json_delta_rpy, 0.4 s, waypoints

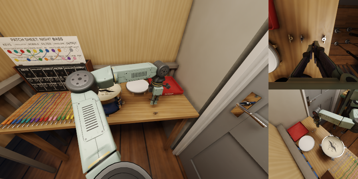R 613 -269 79, 0 1 -100, -99 17 0, 3. Head -16 39. Camera 238 -24 533, 75 -21 -63, -28 -96 0

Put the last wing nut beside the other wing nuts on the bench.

{"arm": {"position": {"x": -1.1, "y": -12.3, "z": -38.1}, "rotation": {"roll": -0.3, "pitch": -0.2, "yaw": -1.5}, "grip": 0.00}}
